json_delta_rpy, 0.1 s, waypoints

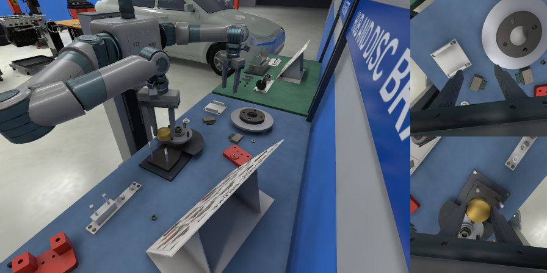R 442 -293 178, 0 -1 -100, -91 -41 0, 54. L 501 200 180, 0 0 -100, 92 -38 0, 71. Base. Camera 838 -722 607, -36 70 -62, 88 48 2

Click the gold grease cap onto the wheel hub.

{"right": {"position": {"x": -20.5, "y": 79.9, "z": 10.0}, "rotation": {"roll": 0.4, "pitch": 0.3, "yaw": 10.0}, "grip": 0.34}, "left": {"position": {"x": -0.5, "y": 0.3, "z": -0.1}, "rotation": {"roll": -0.1, "pitch": 0.0, "yaw": 0.0}}}
